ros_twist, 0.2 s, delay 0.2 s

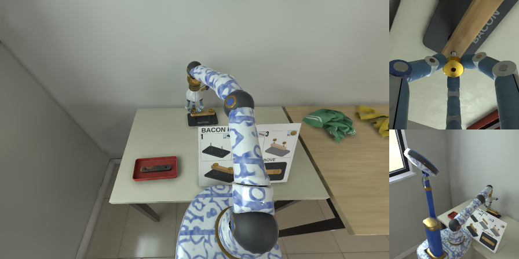R 669 143 960, 0 1 -100, -99 -12 0, 22, tips 0 -20 146, 16 9 145, -17 9 145. Base. Head -1 52. Camera 16 150 1595, 62 -1 -79, -1 -100 0

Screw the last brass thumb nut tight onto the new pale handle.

twist: {linear: {x: 0.003, y: -0.004, z: -0.022}, angular: {x: 0.00, y: 0.00, z: 0.00}}
gripper: {position: 0.008}
thumb: {thumb_x: 0.000, thumb_y: 0.000, thumb_z: 0.000}
index: {index_x: 0.005, index_y: 0.002, index_z: 0.002}
middle: {middle_x: 0.005, middle_y: 0.005, middle_z: 0.000}
cmd_vel: {linear: {x: 0.000, y: 0.000}, angular: {z: 0.00}}
head: {pan: 0.00, tilt: 0.00}
